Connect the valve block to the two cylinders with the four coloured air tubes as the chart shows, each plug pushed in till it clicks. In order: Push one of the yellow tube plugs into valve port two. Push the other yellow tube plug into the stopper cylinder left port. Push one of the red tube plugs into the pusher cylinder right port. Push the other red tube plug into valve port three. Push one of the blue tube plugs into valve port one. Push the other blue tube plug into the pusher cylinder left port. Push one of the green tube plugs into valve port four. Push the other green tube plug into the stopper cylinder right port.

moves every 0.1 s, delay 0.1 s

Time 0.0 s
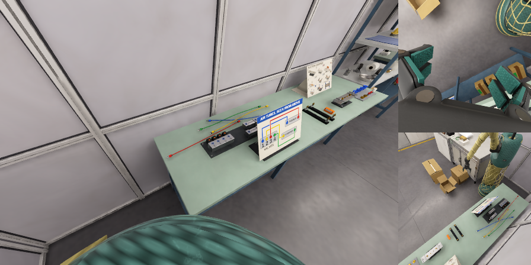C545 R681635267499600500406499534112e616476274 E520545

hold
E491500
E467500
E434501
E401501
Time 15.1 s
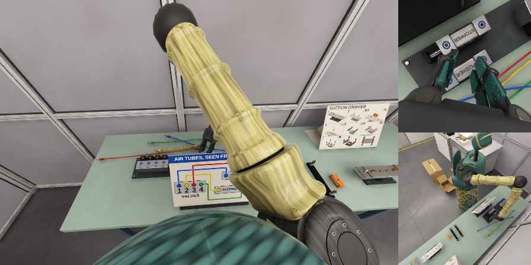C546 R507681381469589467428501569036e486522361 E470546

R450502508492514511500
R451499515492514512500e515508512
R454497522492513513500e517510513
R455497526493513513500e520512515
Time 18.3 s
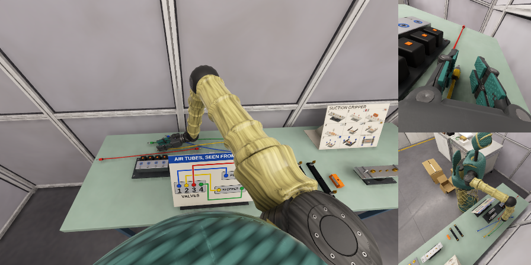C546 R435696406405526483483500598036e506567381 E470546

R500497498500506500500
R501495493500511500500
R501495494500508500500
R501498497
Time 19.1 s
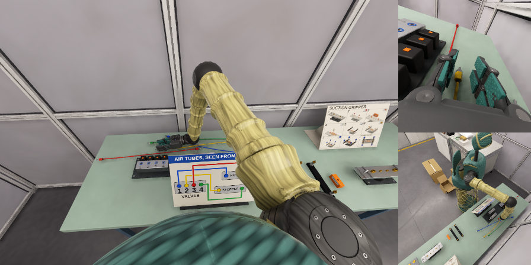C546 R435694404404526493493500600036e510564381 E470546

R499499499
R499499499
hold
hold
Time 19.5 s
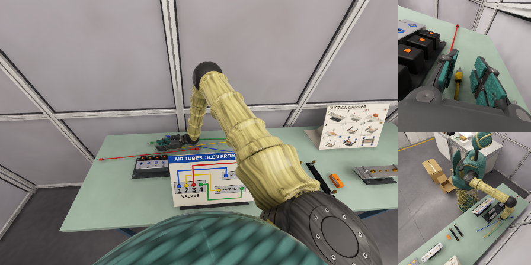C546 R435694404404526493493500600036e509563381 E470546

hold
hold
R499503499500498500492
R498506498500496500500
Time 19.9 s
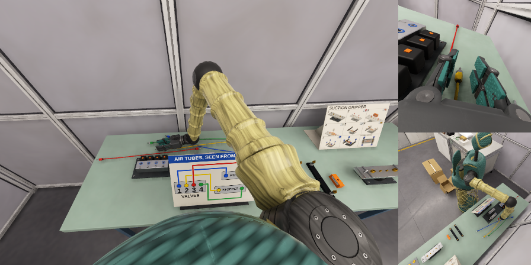C546 R435694404404526493493500600036e509563382 E470546

hold
R499502499
R500502499
R500504499
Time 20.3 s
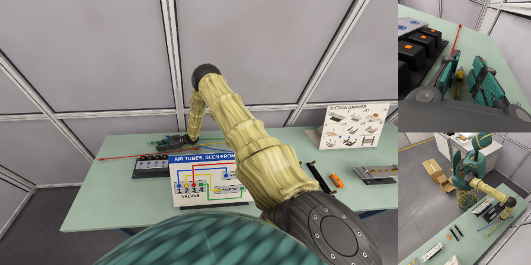C546 R434696404404525490490500599028e508565381 E470546

R500506500
R500507500e497505499
R500504500
hold
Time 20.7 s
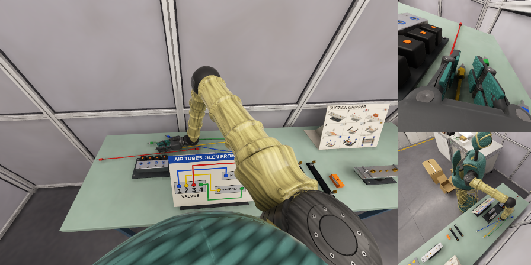C546 R434698404404525490490500599028e508568381 E470546

hold
R500501500500500500497
R500500499501500500490
R499500499501500499490
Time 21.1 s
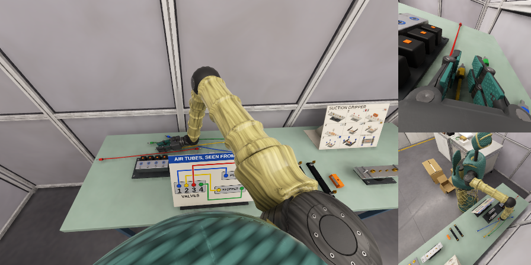C546 R434698404404525490490500599021e508568381 E470546

R499500500500500499482
R499500500500500500500
hold
R500497500
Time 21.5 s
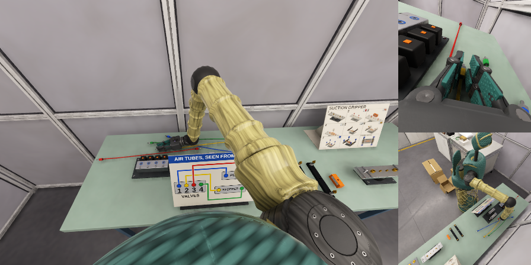C546 R434698404404526490490500599016e508567381 E470546

R499494500
R498488500500502497500
R497484499500504493500
R493479499501506489500e486459491
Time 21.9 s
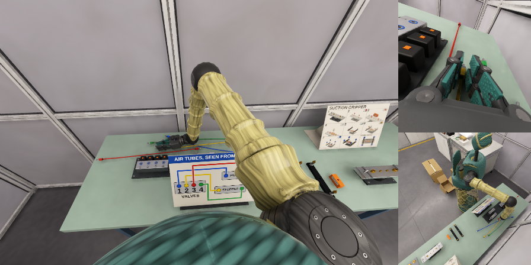C546 R434695404404529492492500600016e508564381 E470546

R488478499501508486500e480452486
R483481499500509484500e473453481
R479486498499509483500e469459478
R476491498499509484500e467465476
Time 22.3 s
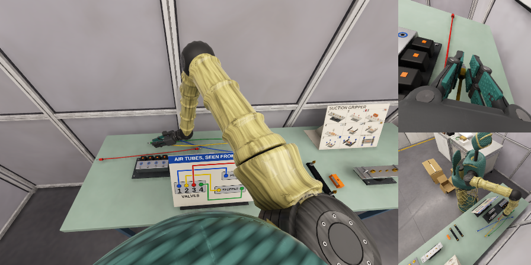C546 R428687404412548503504500600016e500546376 E470546

R475494499499510484500
R474495500498510484500
R474495499497509484500
R474494499497509484500
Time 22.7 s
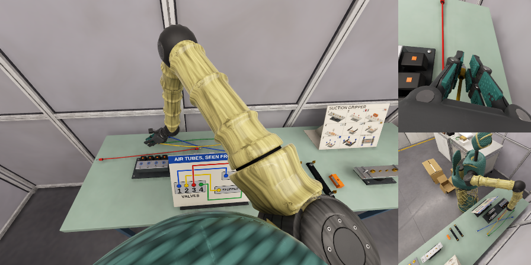C546 R418684403427567513517501598016e486533365 E470546

R474493498497510485500
R476491493496509485500
R482490488495509485500
R490488483495509485500
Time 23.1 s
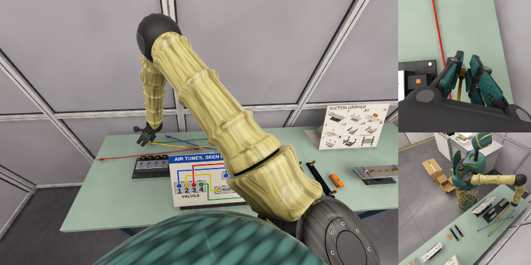C546 R407681401446583517531501595016e477526356 E470546

R498489478494508485500
R504489476494508485500
R509490477493508486500
R510492475492508486500
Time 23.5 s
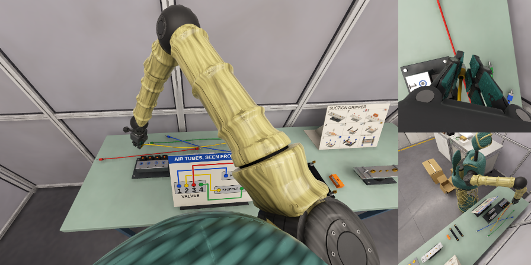C546 R407676392468594516543499590016e488523362 E470546

R510493474491507485500
R512495474491507485500
R513497475490508486500
R513499475490508486500
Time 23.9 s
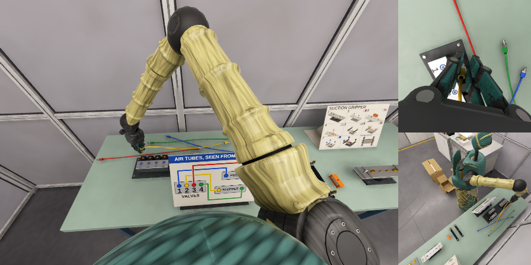C546 R412673381491599507553499585016e494524366 E470546

R513501476490507486500
R511504479490507487500
R509507484489507488500
R506510490491506490500
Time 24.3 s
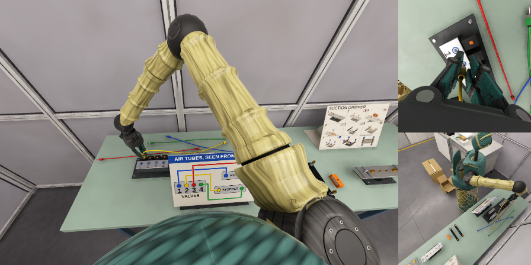C546 R418674372511599492562500578016e494528367 E470546

R503510496493505493500
R500506498496503496500
hold
hold
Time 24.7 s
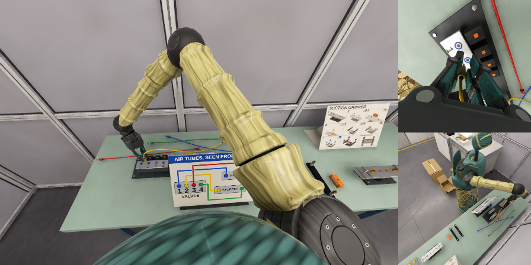C546 R419677370519597483567500574016e492536369 E470546

R501500499
hold
R500500500
hold
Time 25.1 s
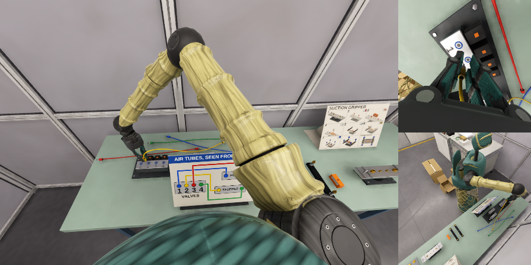C546 R419677370519597483567500574016e492536369 E470546

R502503501
R507509505499500501500
R507512506e504507504
R504512503
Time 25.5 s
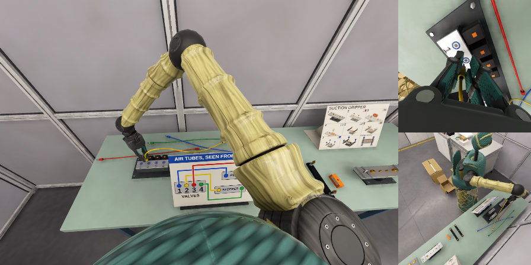C546 R421680372518597482567501574016e493537370 E470546

R500509500
R499506499
R500504499
R501504500
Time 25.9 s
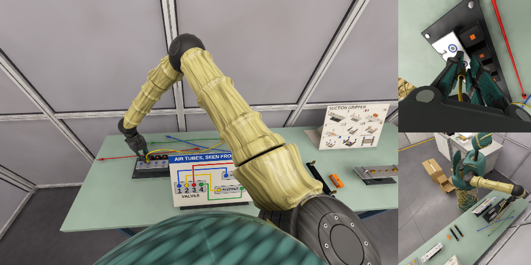C546 R421683372518597482567501574016e493540371 E470546

R500504500
hold
hold
hold
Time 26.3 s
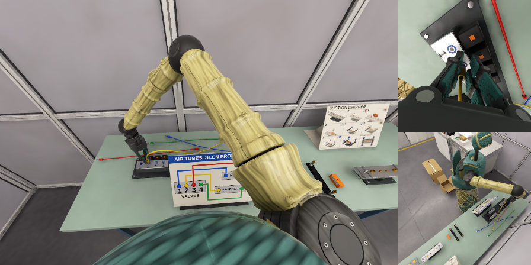C546 R421684372518597482567501574016e492541371 E470546

R500504499
R500507499
R500509500
R500509500
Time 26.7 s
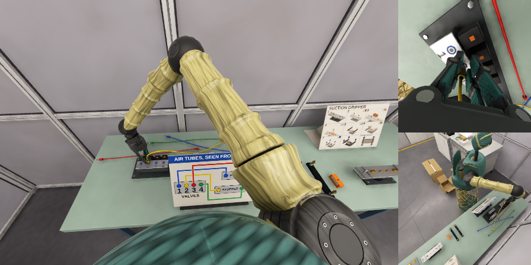C546 R421685372518597482567501574016e491541371 E470546

R500511499
R500512499
R500510499
hold
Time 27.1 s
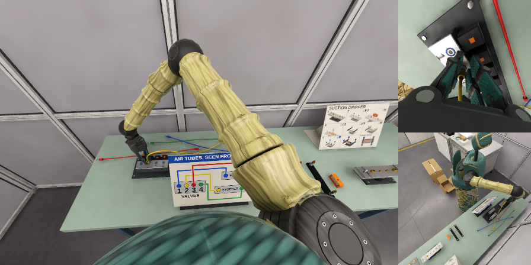C546 R420687372519596481567501574016e491543371 E470546

hold
R501503499
R501499499
R501498499
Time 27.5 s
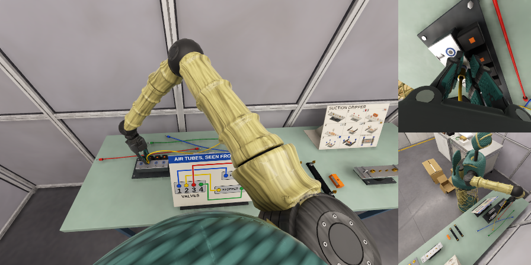C546 R421686372518597482567501574016e491543371 E470546

hold
hold
R500498499500500500515
hold
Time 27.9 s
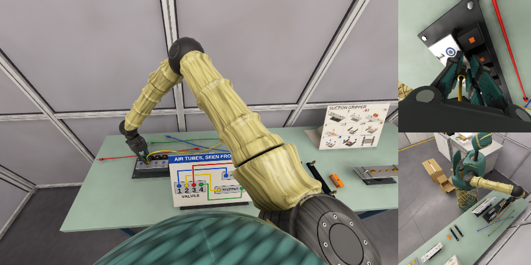C546 R421686372518597482567501574016e492542371 E470546

hold
hold
R499500501
R498500502
